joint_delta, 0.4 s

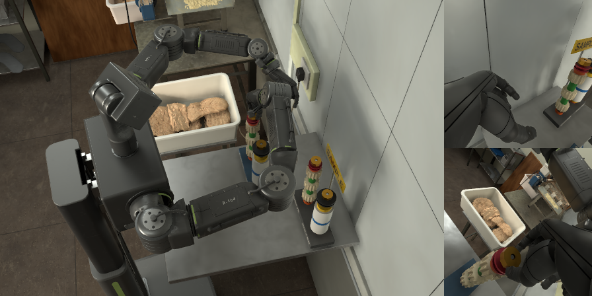R joints 92 5 -85 79 108 -62 -29, 466 156 263, 0 0 -100, -16 99 0, 12, tips 11 22 104, 13 56 105, 6 37 58, -8 33 52, -17 33 47. L joints 84 54 -88 83 130 -47 2, 580 169 246, -28 -64 -71, -92 40 0, 32, tips 12 -9 104, 12 -70 105, 6 -37 62, -9 -34 55, -18 -33 49. Torso joints 803. Base. Camera 91 -784 1476, 16 57 -81, 95 -32 -4

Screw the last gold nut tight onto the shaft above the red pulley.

R560531435599421593754488t506527489i505472488m500500497r500500497l500500498 L505504500507498500506499t500500500i500500500m500500499r500500500l500500499 T497
